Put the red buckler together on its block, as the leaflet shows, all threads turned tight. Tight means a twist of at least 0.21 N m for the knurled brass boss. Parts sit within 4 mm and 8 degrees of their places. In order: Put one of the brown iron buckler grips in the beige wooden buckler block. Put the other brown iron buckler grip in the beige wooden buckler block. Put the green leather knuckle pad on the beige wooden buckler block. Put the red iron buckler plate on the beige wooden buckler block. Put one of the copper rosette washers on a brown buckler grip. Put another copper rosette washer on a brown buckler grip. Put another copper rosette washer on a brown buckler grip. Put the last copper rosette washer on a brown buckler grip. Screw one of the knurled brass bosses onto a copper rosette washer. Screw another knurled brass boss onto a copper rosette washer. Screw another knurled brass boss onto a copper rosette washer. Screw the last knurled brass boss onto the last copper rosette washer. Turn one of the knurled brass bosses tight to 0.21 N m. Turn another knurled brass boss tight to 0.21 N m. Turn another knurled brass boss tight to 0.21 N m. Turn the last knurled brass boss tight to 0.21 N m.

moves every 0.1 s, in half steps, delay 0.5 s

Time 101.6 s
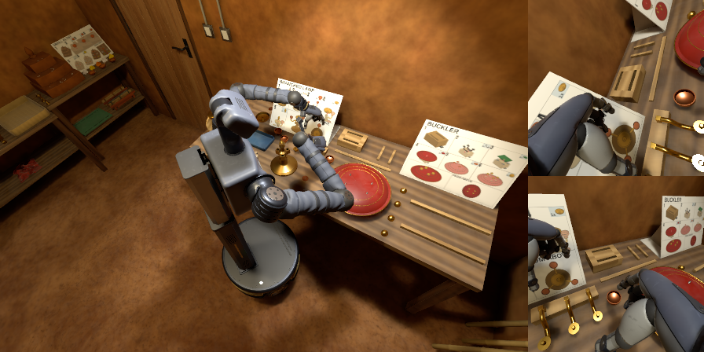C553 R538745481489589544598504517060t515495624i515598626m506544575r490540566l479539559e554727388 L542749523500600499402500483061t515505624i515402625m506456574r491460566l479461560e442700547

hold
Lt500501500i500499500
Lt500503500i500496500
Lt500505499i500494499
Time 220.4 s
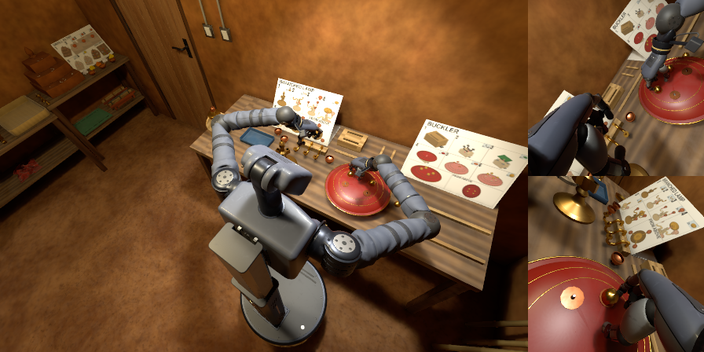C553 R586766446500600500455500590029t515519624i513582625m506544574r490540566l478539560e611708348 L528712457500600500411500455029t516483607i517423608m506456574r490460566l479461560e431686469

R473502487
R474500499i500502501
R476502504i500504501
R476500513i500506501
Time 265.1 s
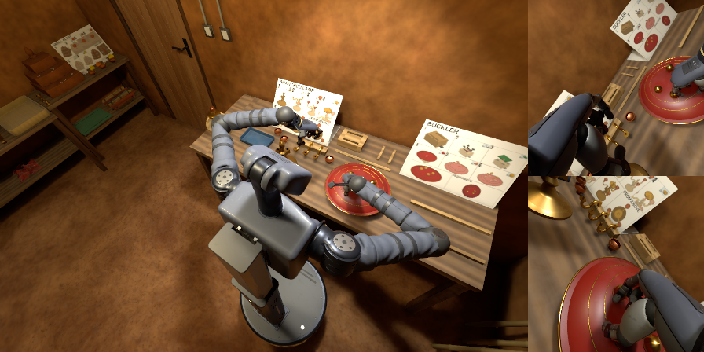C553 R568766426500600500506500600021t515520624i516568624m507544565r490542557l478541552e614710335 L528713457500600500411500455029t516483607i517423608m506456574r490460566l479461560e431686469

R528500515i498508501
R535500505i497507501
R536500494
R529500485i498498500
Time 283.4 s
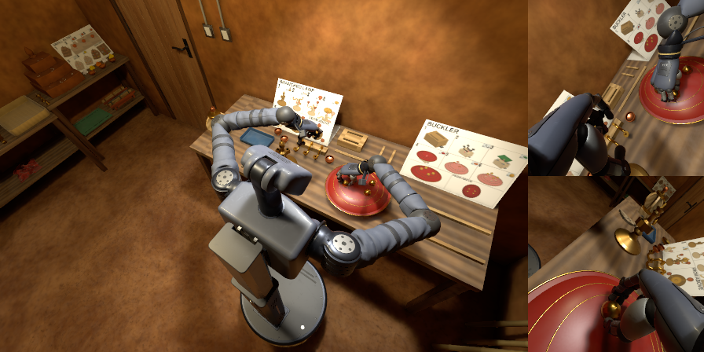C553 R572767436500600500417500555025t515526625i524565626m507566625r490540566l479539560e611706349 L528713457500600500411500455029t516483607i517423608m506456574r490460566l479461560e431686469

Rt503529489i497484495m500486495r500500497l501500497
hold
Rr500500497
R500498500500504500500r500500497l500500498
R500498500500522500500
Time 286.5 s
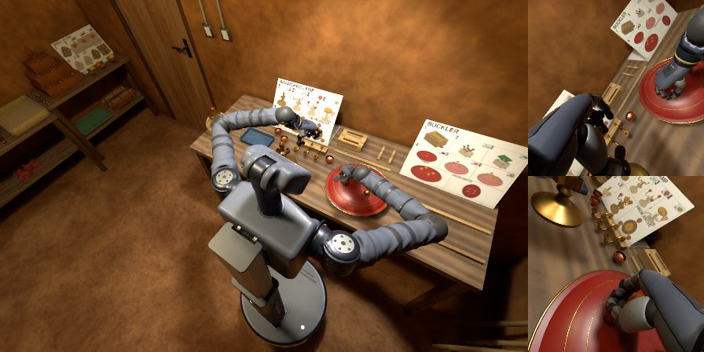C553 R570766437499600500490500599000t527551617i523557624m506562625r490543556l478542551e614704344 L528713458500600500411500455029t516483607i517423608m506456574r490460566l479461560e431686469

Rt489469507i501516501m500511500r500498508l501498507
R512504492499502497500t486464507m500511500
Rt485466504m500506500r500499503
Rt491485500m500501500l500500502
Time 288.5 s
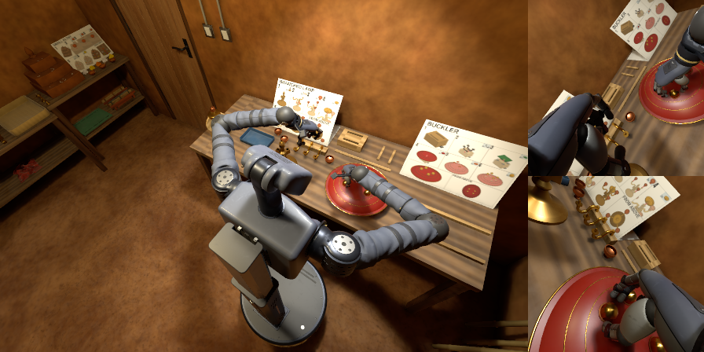C553 R572763436500600500500500600039t515519624i524573626m506574625r490540566l479539560e614702344 L528713457500600500411500455029t516483607i517423608m506456574r490460566l479461560e431686469

R509500515500464500500
R509500515500464500500
R509500513500464500500
R509498513500464500500
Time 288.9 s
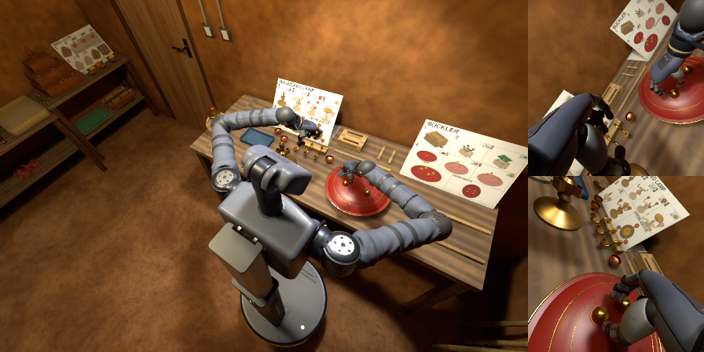C553 R573760438500600500479500598039t515519624i524573626m506574625r490540566l479539560e615699344 L528713457500600500411500455029t516483607i517423608m506456574r490460566l479461560e431686469

R509498513502462501500
R507500514502462501500
R508500512501464498500e486506531
R509500513501464498500e484502535
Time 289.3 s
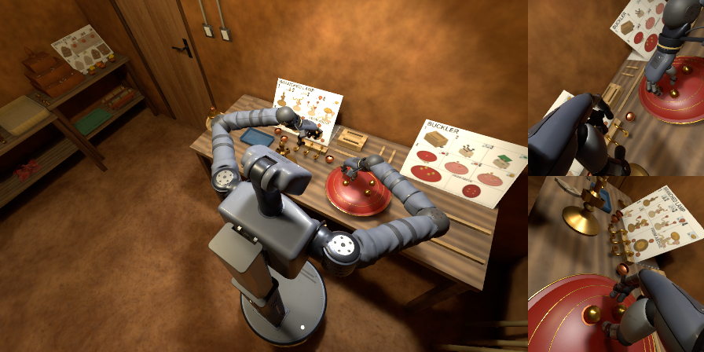C553 R575759441500600499454501589039t515519624i524573626m506574625r490540566l479539560e614699347 L528713457500600500411500455029t516483607i517423608m506456574r490460566l479461560e431686469

R509500515500464500500
R509500515500464500500
R508498512500466500500
R507498510500470500500
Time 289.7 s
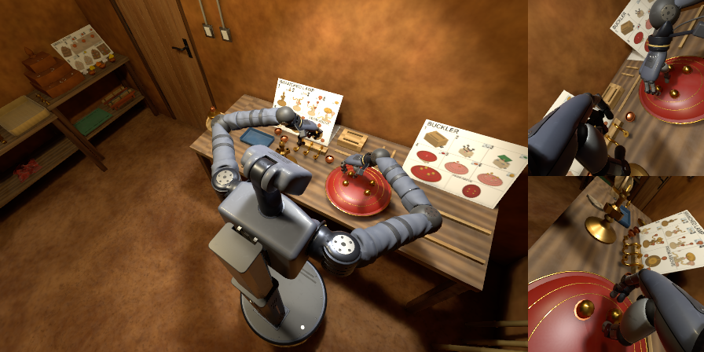C553 R577759444499600500431500573039t515519624i524573626m506574625r490540566l479539560e611703352 L528713457500600500411500455029t516483607i517423608m506456574r490460566l479461560e431686469

R506500507500476500500
R504500506500482500500
R503506503500490500500
R501514503501496498500
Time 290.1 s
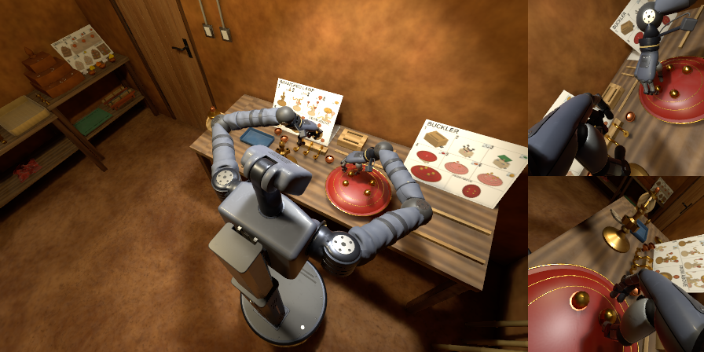C553 R579759447500600500414500551039t515519624i524573626m506574625r490540566l479539560e607704360 L528713457500600500411500455029t516483607i517423608m506456574r490460566l479461560e431686469

R502522501
R503524499
R501522498
R500520500
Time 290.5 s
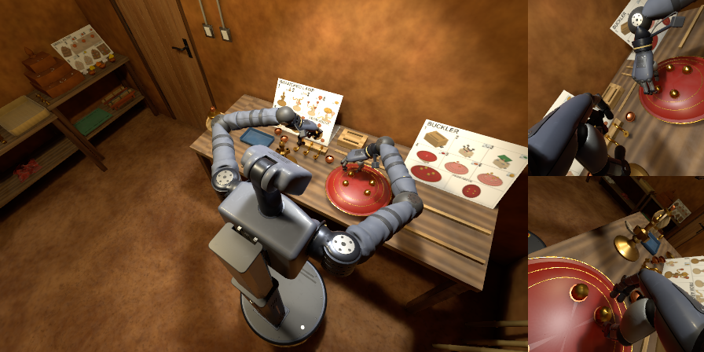C553 R580759449499600500406499534039t515519624i524573626m506574625r490540566l479539560e603704366 L528713457500600500411500455029t516483607i517423608m506456574r490460566l479461560e431686469

R500514500
hold
hold
hold
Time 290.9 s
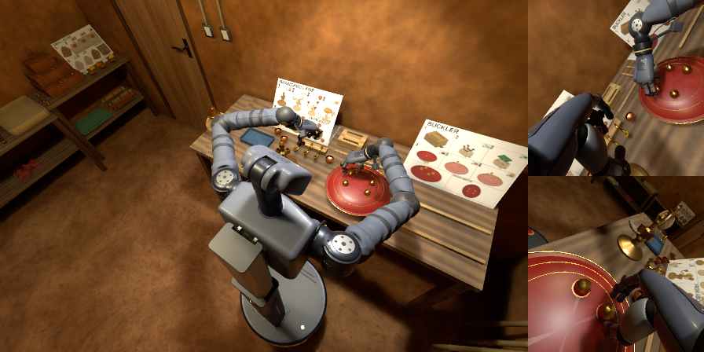C553 R580763450500600500405500533039t515519624i524573626m506574625r490540566l479539560e602706367 L528713457500600500411500455029t516483607i517423608m506456574r490460566l479461560e431686469

R499500497
R499502497t500504500i500495500m500496500
Rt500505500m500495500
Ri500494500m500495500
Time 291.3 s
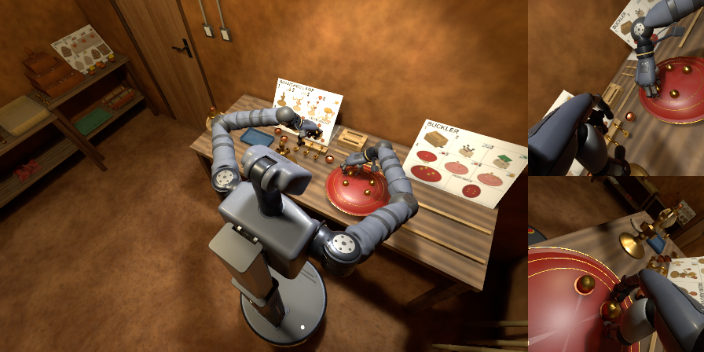C553 R580766449500600500406500533039t515519624i524573626m506574625r490540566l479539560e601708367 L528713457500600500411500455029t516483607i517423608m506456574r490460566l479461560e431686469

R498500499t500504500i500494500m500495500
Rt500504500i500494500m500495500
Rt500499500i500494500m500495500
R500500500t500499500i500499500m500495500
Rt500502499i500498499m500499499
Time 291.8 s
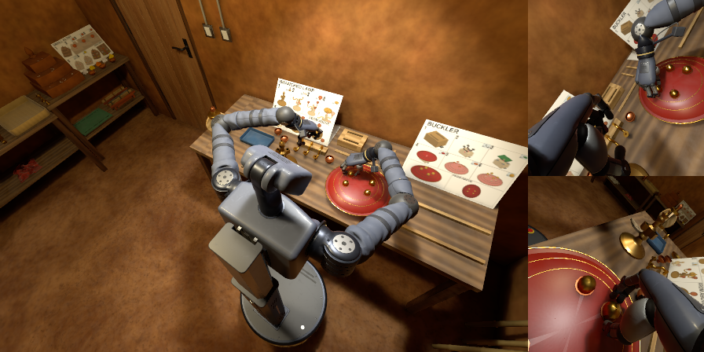C553 R580766449500600500405500533035t515521624i524571626m506572625r490540566l479539560e601708367 L528713457500600500411500455029t516483607i517423608m506456574r490460566l479461560e431686469

Rt501515497i499493498m500496498r500501499l500500499
Rt502526493i498488496m499491496r500500497l501500497
Ri498488496
Ri498487496m499490496r500500497
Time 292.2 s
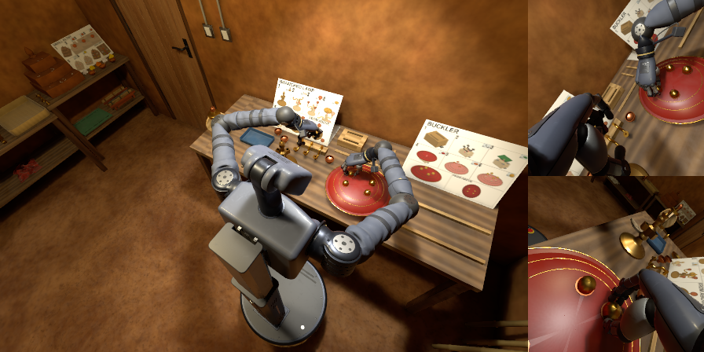C553 R580766449500600500406500533025t515524625i524564626m506565626r490540566l479539560e601708367 L528713457500600500411500455029t516483607i517423608m506456574r490460566l479461560e431686469

Rt503522493r500500497l501500497
Rr500500497
Rr500500497
R500500500500504500500r500500497l500500498
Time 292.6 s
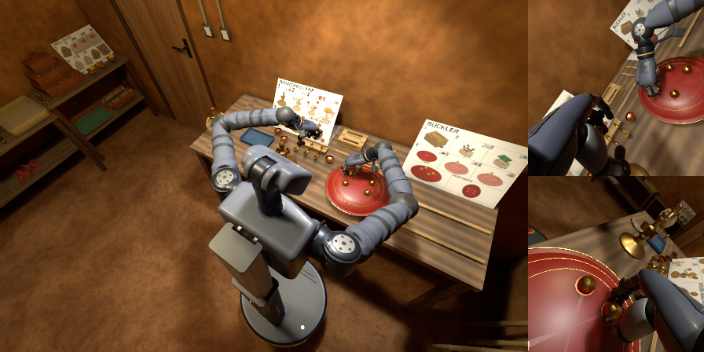C553 R580767449500600500405500533022t514526624i524563626m506564625r490540565l479539559e601708367 L528713457500600500411500455029t516483607i517423608m506456574r490460566l479461560e431686469

R500500500500524500500e516494479
R500500500500546500500
R500500500500556500500r499501498l500501499
R500500500500556500500
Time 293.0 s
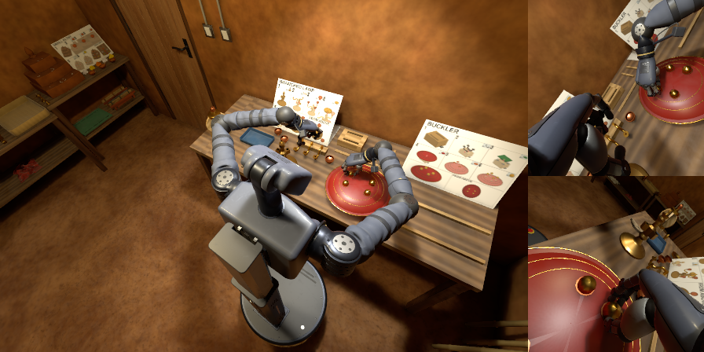C553 R580767449500600500405500533021t514527624i524563626m505564625r491540561l480539555e601708367 L528713457500600500411500455029t516483607i517423608m506456574r490460566l479461560e431686469

R500500500500556500500e525480461
R500500500500558500500r500502499l500501499
R500500500500558500500
R500500500500558500500
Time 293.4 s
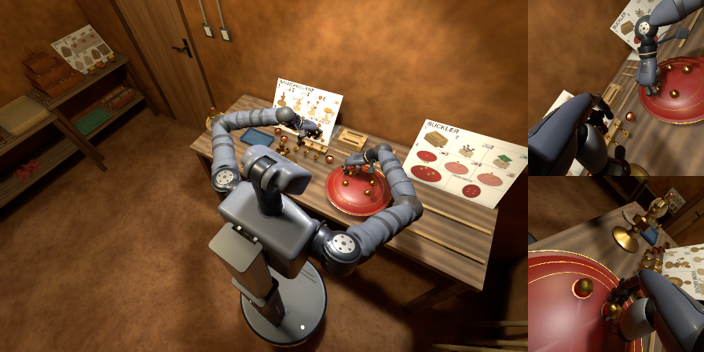C553 R580767449500600500413500549021t514527624i524563626m505564625r491540558l479539553e604707363 L528713457500600500411500455029t516483607i517423608m506456574r490460566l479461560e431686469

R500500500500558500500
R500500500500558500500
R501500498500558500500
R501500498500558500500
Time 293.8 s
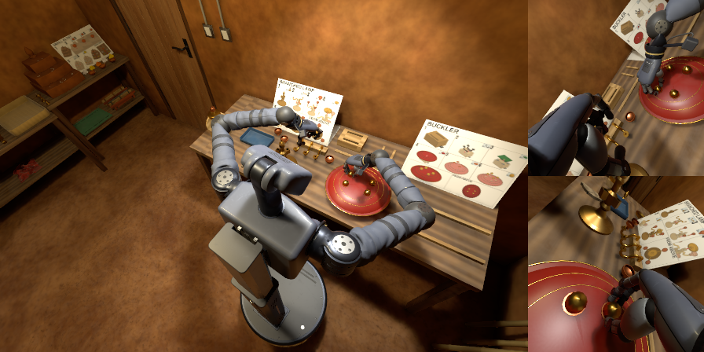C553 R580767449501600500440501580021t514527624i524563626m505564625r490541557l479541552e609704355 L528713457500600500411500455029t516483607i517423608m506456574r490460566l479461560e431686469

R500500500500558500500t505525492i497486495m500488495r499501499l500501499
R500500500500558500500t506528490i497484494m500486494
R500500500500558500500t506525492i497486495m500488495e488510521
R498500499500558500500t506527490i497484494m500486494
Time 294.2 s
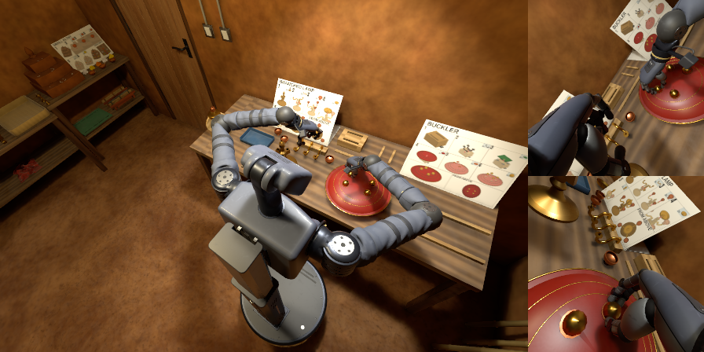C553 R580767449501600500479501598021t514527624i525563626m505564625r490542556l478541551e611699352 L528713457500600500411500455029t516483607i517423608m506456574r490460566l479461560e431686469

R498500499500558500500t507530489i496483494m500485494
R499500497500558500500
R501500498500558500500m499484493e476510537
R501500498500558500500
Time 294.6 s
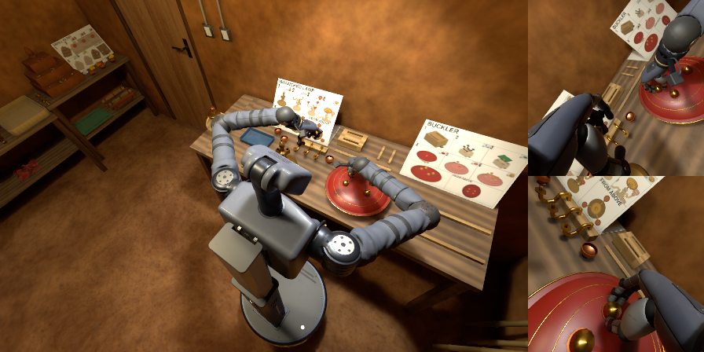C553 R580767449500600500516500599021t513527624i524563626m506564625r490543556l478542551e610702354 L528713457500600500411500455029t516483607i517423608m506456574r490460566l479461560e431686469

R502500496498558499500 L501498498
R502500496497556501500e472506538
R500500496497536501500
R501500494498514499500t509530488i498485494m499483492
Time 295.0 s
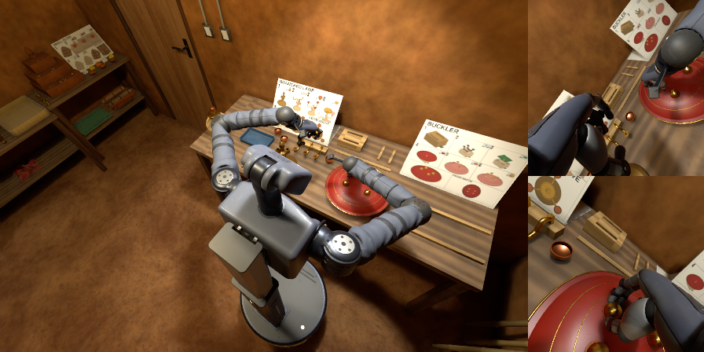C553 R580767449500600500560500580021t514528624i524562625m507565626r489543556l478542551e607705360 L528713457500600500411500455029t516483607i517423608m506456574r490460566l479461560e431686469

R501500494
Rt511530488m499482492
R501498498500500500500
hold
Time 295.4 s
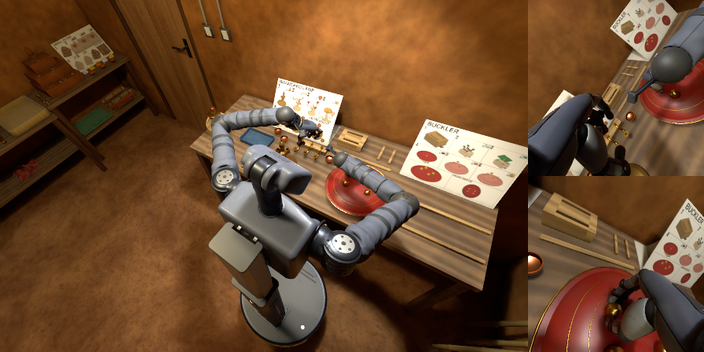C553 R580767450500600501587500549021t512528624i523561625m507565626r489543556l478542551e601706368 L528713458500600500411500455029t516483607i517423608m506456574r490460566l479461560e431686469

hold
hold
R500500500500500500500t510530489i496484494
hold
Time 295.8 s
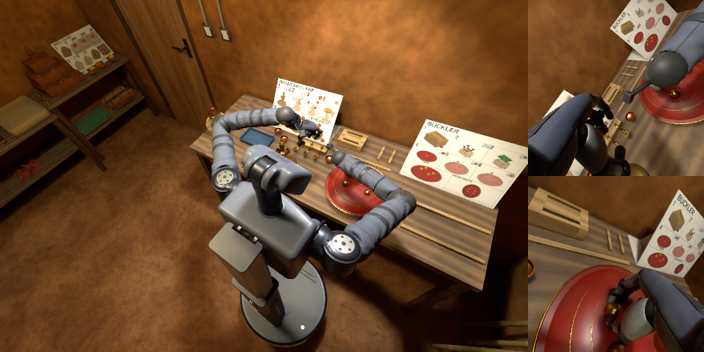C553 R580767450500600501590500544020t512528624i525561625m506565626r489543556l478542551e600707370 L528713457500600500411500455029t516483607i517423608m506456574r490460566l479461560e431686469

hold
hold
Rt509529489i497485494m499484492
Rt504514496i499493498m500492497
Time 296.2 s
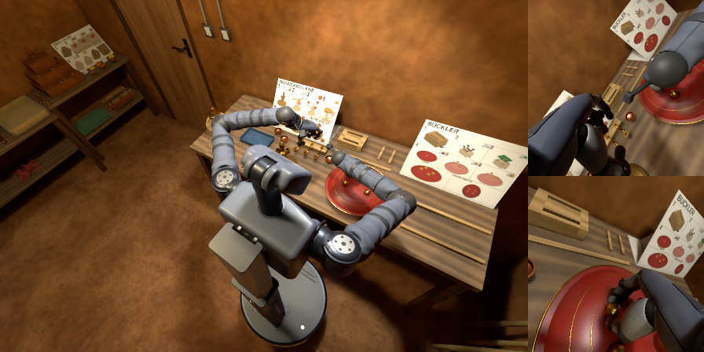C553 R580767450500600501590499544020t513528624i525561625m506565626r489543556l478542551e600707369 L528713457500600500411500455029t516483607i517423608m506456574r490460566l479461560e431686469

Rt499500500i501500500m501500500
Rt500498500i500502500m501502500
Rt500498500i499503500m500503500
Rt500497500i499504500m500503500
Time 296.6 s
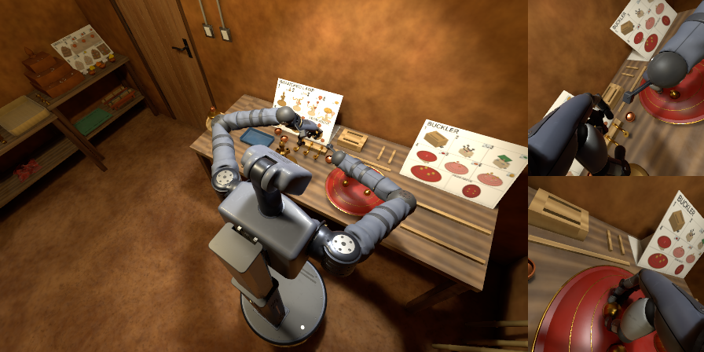C553 R580767450500600501590499544020t514528624i524562625m506565625r489543556l478542551e600707370 L528713457500600500411500455029t516483607i517423608m506456574r490460566l479461560e431686469

Rt501493500i500510500m500508500r500498502l500499502
Rt501494500m500506500r500499503l500499503
Rt501497500r500498507l501498506
Rl501499503
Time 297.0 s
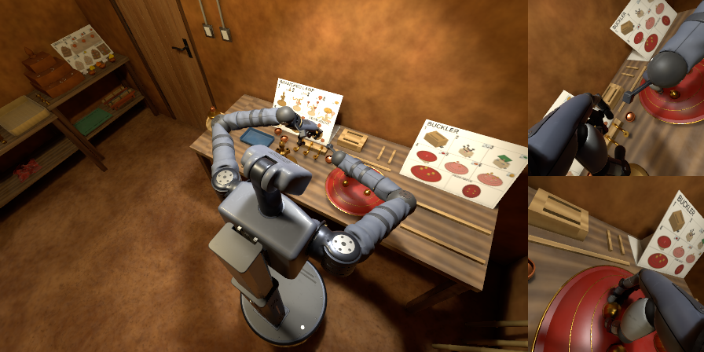C553 R580767450500600501590499544024t514526624i525563626m507567626r489543556l478542551e600706370 L528713457500600500411500455029t516483607i517423608m506456574r490460566l479461560e431686469

Rl501498504
R501498498500492500500m500499500r500500502l501499503
R500500496499478502500r500500502
R502500496499462502500r500500502
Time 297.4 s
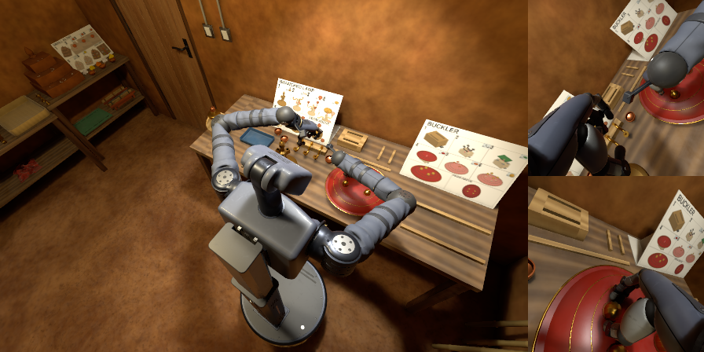C553 R580767450500600501590499544038t514520624i524572626m506574626r490541557l478541552e600707370 L528713457500600500411500455029t516483607i517423608m506456574r490460566l479461560e431686469

R501500498500450500500r500500502l500500501
R500498500500442500500l500500501
R500500500500438500500e526484462
R500500500500436500500
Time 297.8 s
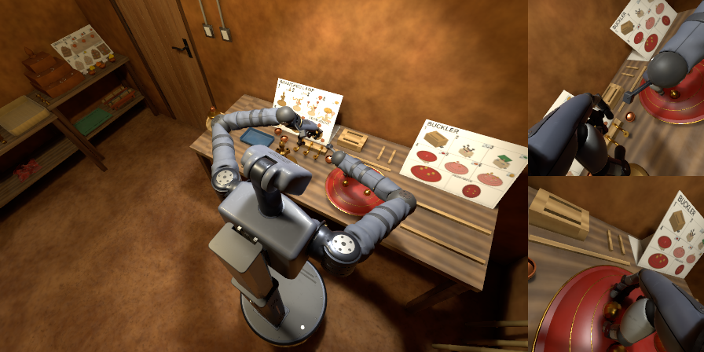C553 R580767450500600501589499546039t515520624i524574626m506574626r490540563l479539557e600706369 L528713457500600500411500455029t516483607i517423608m506456574r490460566l479461560e431686469

R501500498499434502500
R501498498501434503500e520484467
R500498500502434501500
R500500500500434500500
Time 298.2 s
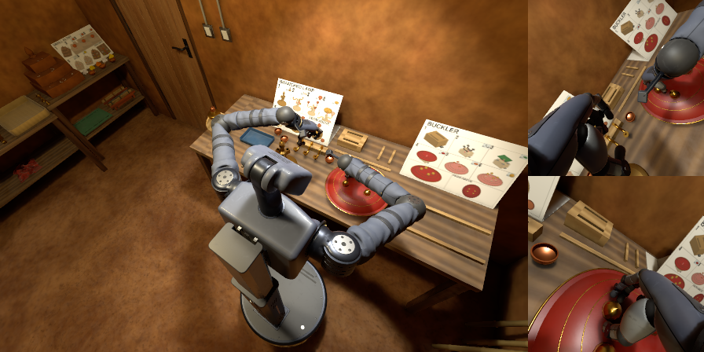C553 R580767449500600500567500574039t515520624i524574626m506574626r490540565l479539559e605705362 L528713457500600500411500455029t516483607i517423608m506456574r490460566l479461560e431686469

R500500500499436502500
R500500500501436503500
R502500501502434501500
R502498501500434500500
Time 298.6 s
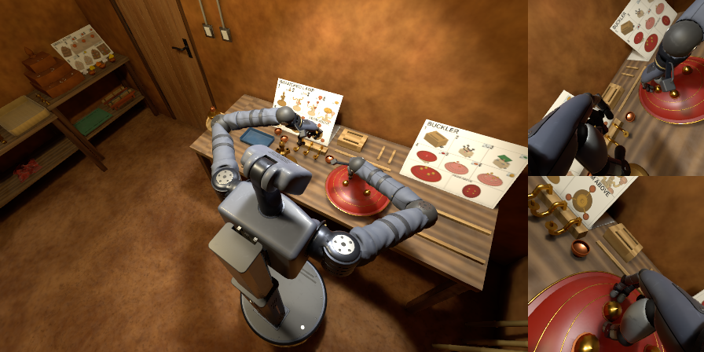C553 R580767449500600499525501597039t515520624i524574626m506574626r490540566l478539559e610701355 L528713457500600500411500455029t516483607i517423608m506456574r490460566l479461560e431686469

R498500499500432500500
R498500499500432500500
R500500500500434500500
R498500499500438500500
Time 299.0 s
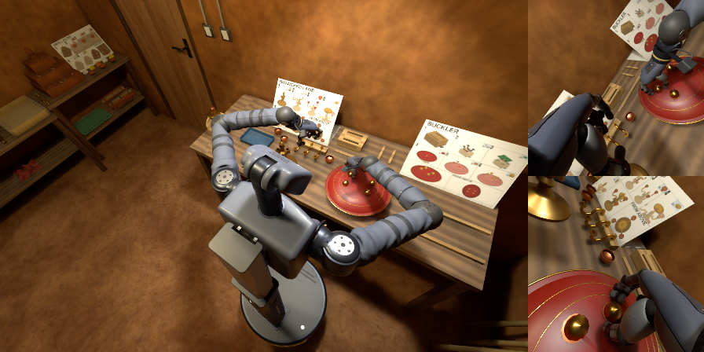C553 R580767449500600499477501597039t515520624i524574626m506574626r490540566l478539559e611699353 L528713457500600500411500455029t516483607i517423608m506456574r490460566l479461560e431686469

R498500499500446500500e474506541
R500500500500456500500
R500498500500464500500
R500500500500478500500
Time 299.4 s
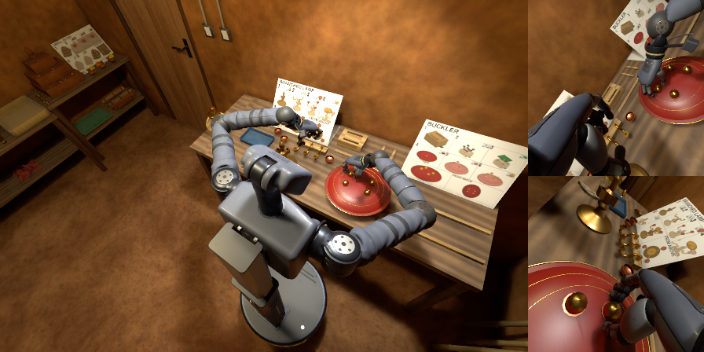C553 R580767449500600500433501574039t515520624i524574626m506573626r490540566l478539559e609704356 L528713457500600500411500455029t516483607i517423608m506456574r490460566l479461560e431686469

R500500500500492500500
hold
hold
R502500501500498500500
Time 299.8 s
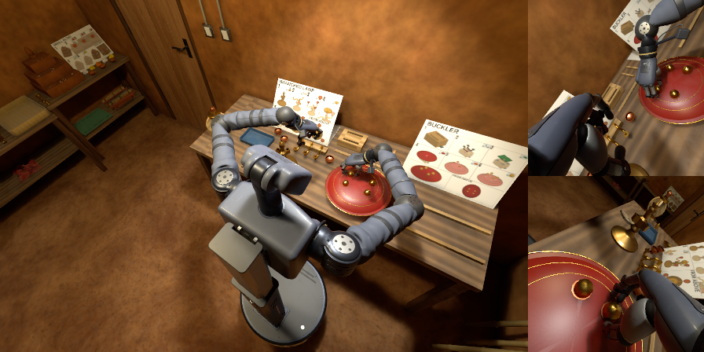C553 R580767449500600500409500542039t515520624i524574626m506573626r490540566l478539559e603706365 L528713457500600500411500455029t516483607i517423608m506456574r490460566l479461560e431686469

R504500502t500504500i500495500m500495500
Rt500505500i500494500m500494500
R501500498501500498500i500494500m500494500
Rt500504500i500494500m500494500
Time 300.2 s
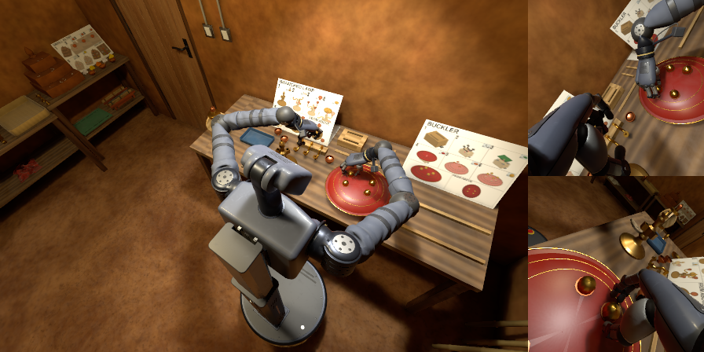C553 R580767449500600500406500533039t515520624i524574626m506573626r490540566l478539559e601707367 L528713457500600500411500455029t516483607i517423608m506456574r490460566l479461560e431686469

Rt500504500i500494500m500494500
R500500500t500504500i500494500m500499500
Rt500501500i499498499m500498499
Rt501512497i499493498m500493497r500500499l500500499
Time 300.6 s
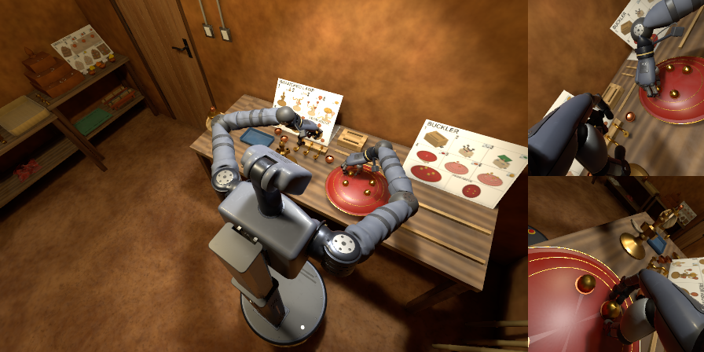C553 R581767449500600500405500532031t515523624i524569626m506569626r490540566l478539559e601707368 L528713457500600500411500455029t516483607i517423608m506456574r490460566l479461560e431686469

Rt502524493i498488496m499487495r500500497l501500497
Rt503531488i498484494m499484493
Rt504529489i497484494r500500497l501501497
Rt504530488i497482494m500484493r500500497l501501497
Rt504526491i497484495m500486494
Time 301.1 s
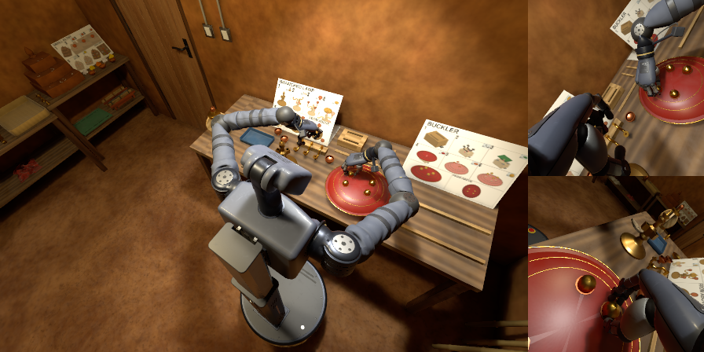C553 R580767449501600500405500532025t515525625i524565626m506565626r490540566l478539559e601707367 L528713457500600500411500455029t516483607i517423608m506456574r490460566l479461560e431686469

Rt503521493i498487496m500488495r500501497l500500498
Rr500501497l500500498
R500500500500504500500l500500498
R500500500500524500500t503523492i498486496r500501497l500501498
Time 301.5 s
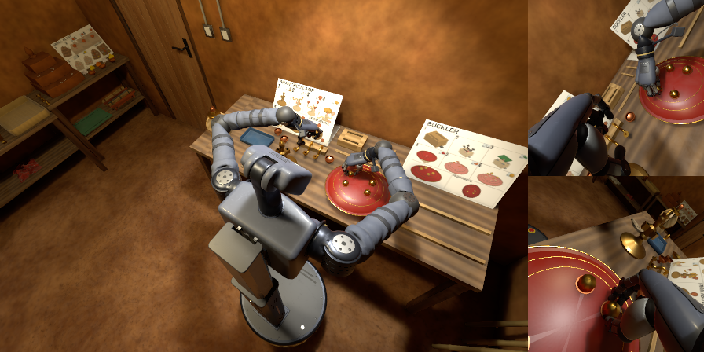C553 R581767449501600500405500532021t514528624i524565625m506564625r490540563l479539556e601707367 L528713457500600500411500455029t516483607i517423608m506456574r490460566l479461560e431686469

R501500498500544500500e529492461
R501500498500556500500
R500500500500558500500t507526491i497486495m499486494r500501499l500501499
R502500501500558500500t509529490i497486495m499484494
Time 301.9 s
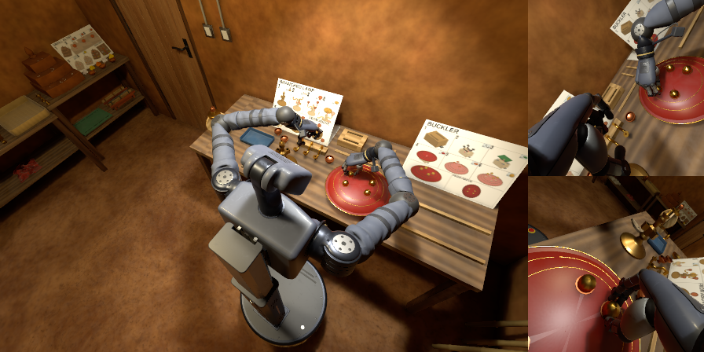C553 R581767449500600500405500532022t514527624i524565626m507564625r490541559l479540553e601707368 L528713457500600500411500455029t516483607i517423608m506456574r490460566l479461560e431686469

R504500502500556500500t511531489i497486495m498483493r500501499
R504500502502542501500t513531489
R504500502502528501500t515530488i496487495m498482492e509480491
R504500502500522500500
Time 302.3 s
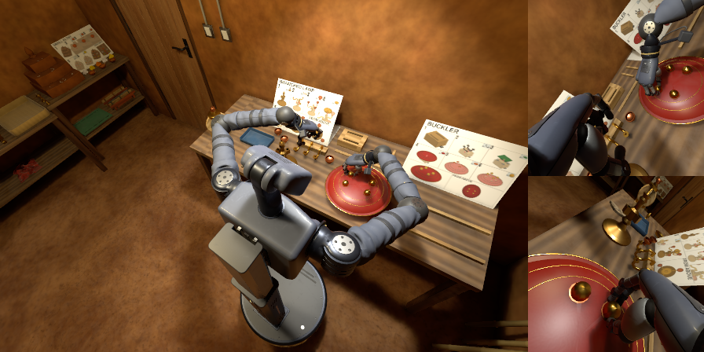C553 R580767449501600500421501561021t510528624i525562625m507564625r490542556l478541551e606705361 L528713457500600500411500455029t516483607i517423608m506456574r490460566l479461560e431686469

R500500500500500500500t518530488
hold
hold
Rt518531488
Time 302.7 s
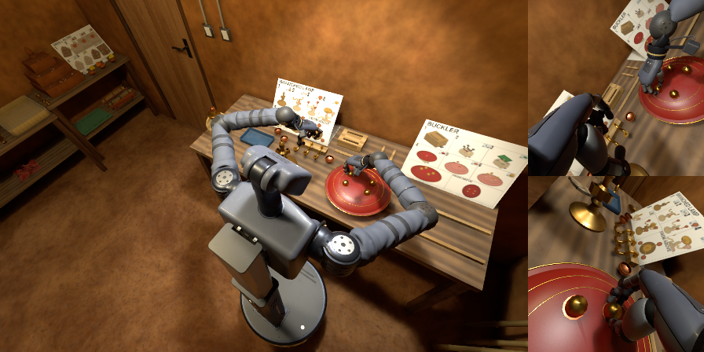C553 R580767449500600500445500584019t507529623i525560625m506565626r490543556l478542551e610703354 L528713457500600500411500455029t516483607i517423608m506456574r490460566l479461560e431686469

hold
Rt519531487i496486495
R503500503500512500500
R505500504498524499500
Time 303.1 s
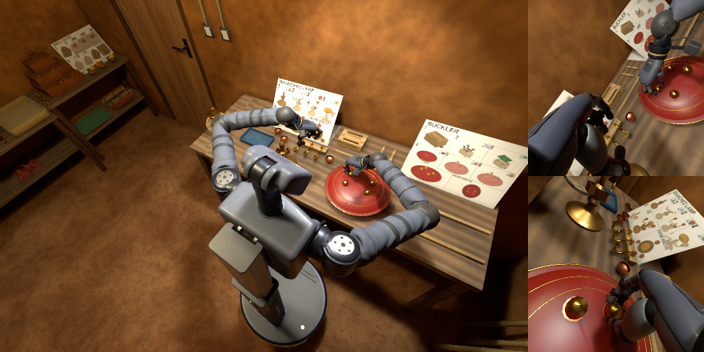C553 R580767449499600500446499584019t508528623i525561625m506565626r490543556l478542551e610701354 L528713457500600500411500455029t516483607i517423608m506456574r490460566l479461560e431686469

R505500504498534499500
R505500504500538500500t518532487
R505500504501538498500
R507500503501536498500
R513500500499536497500t490513495i499491496m500485493
